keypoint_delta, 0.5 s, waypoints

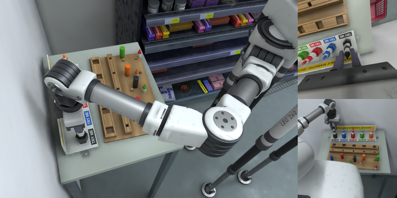R -144 663 346, 0 100 0, 28 0 -96, 22. Base. Camera 776, 9 82 56, 99 -11 0

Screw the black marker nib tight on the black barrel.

R500501501487500473514499526 B500500500
